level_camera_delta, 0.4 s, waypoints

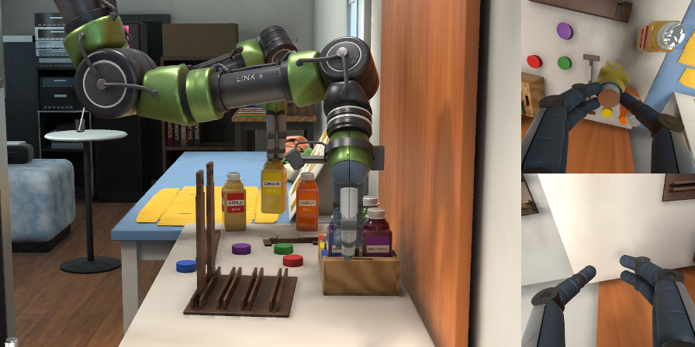R 117 264 1095, 1 100 7, 9 -7 99, 32, tips 0 -25 145, 12 24 147, -12 24 146. L 30 234 1821, 1 100 -7, -11 7 99, 23, tips 0 23 145, 12 -17 146, -12 -17 146. Base. Camera 425, 0 15 99, 100 0 0

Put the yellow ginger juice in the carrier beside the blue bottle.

R500500500500500500499t500500500i500500500m500500500 L534463379501560501484t500488497i500510496m500510497 B500500500
